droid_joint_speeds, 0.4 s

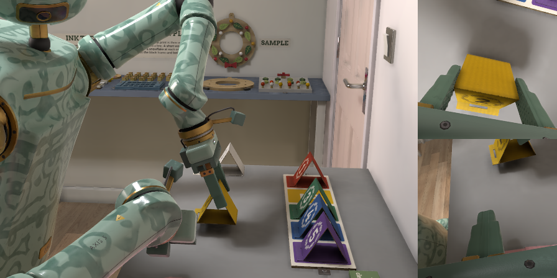R joints 58 60 -48 134 -101 62 -52, 425 -88 761, -2 82 -57, 100 2 -1, 0. L joints 147 20 -126 130 -120 68 90, 502 91 768, 36 0 -93, 0 -100 0, 69. Torso joints 100. Base. Camera 583 -962 1200, -10 95 -29, 99 10 0

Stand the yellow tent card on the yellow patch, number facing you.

[0.00, 0.00, 0.00, -0.01, 0.00, 0.00, -0.01, 1.00, -0.20, 0.73, 0.01, -0.25, -0.10, 0.13, -0.94, 0.40, 0.002, 0.000, 0.000, 0.000]
